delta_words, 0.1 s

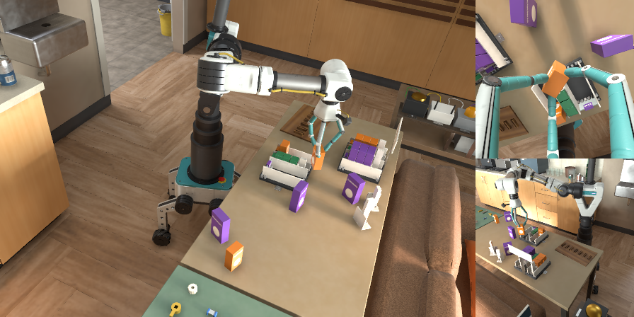R 351 811 1083, 6 100 6, -99 7 -10, 36, tips 0 -18 196, 26 10 198, -26 9 199. Base. Camera 1781, 5 63 78, 100 -8 0

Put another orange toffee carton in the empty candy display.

R left 41 up 13 away 68 tipaway 3 cw 18 tipleft 1 close 15t500504499i478495494m522494494 B500500500
